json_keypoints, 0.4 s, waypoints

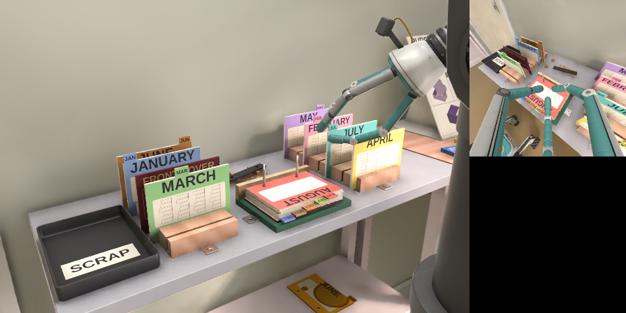R 418 -233 934, 59 48 -65, 25 -87 -42, 21, tips 0 -17 200, 14 8 200, -14 8 199. Base. Camera -93 255 1144, 81 -47 -35, -51 -86 -2
{"arm": {"points": [346.8, -290.4, 1011.3, 412.8, -214.9, 942.4, 423.0, -250.3, 925.3], "thumb": [0.0, -17.0, 199.7], "index": [14.3, 8.3, 199.7], "middle": [-14.3, 8.5, 199.2]}, "base": [0.0, 0.0, 0.000]}

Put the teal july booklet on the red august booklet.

{"arm": {"points": [410.5, -319.2, 1041.2, 446.4, -251.6, 946.6, 469.3, -284.6, 940.4], "thumb": [0.0, -17.1, 199.7], "index": [14.4, 8.3, 199.6], "middle": [-14.4, 8.4, 199.1]}}
